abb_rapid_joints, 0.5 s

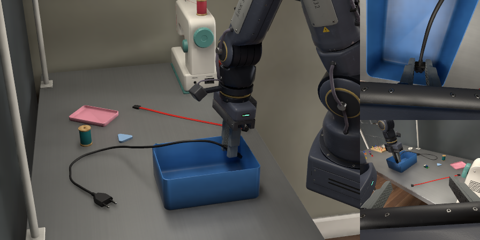R joints 37 29 15 99 45 81 48, 436 -189 247, 4 97 -24, 100 -3 4, 110. L joints 6 12 -7 139 -46 27 -91, 293 273 75, 7 4 -100, 87 -50 4, 19. Torso joints 509. Camera -364 1174 700, 59 -67 -45, -76 -65 -3
T_ROB_R: MoveAbsJ [37.3,28.6,15.4,99.5,44.8,80.7,48.0], vmax, fine, tool0;
T_ROB_R: g_MoveTo 110.0;
T_ROB_L: MoveAbsJ [5.9,12.1,-6.9,139.2,-46.4,27.2,-91.4], vmax, fine, tool0;
T_ROB_L: g_MoveTo 18.9;
Set_torso [508.8];

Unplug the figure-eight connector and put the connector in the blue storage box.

T_ROB_R: MoveAbsJ [37.4,28.5,15.4,99.6,44.8,80.7,47.9], vmax, fine, tool0;
T_ROB_L: MoveAbsJ [2.2,22.3,-15.7,140.4,-63.5,15.9,-75.4], vmax, fine, tool0;
T_ROB_L: g_MoveTo 0.0;
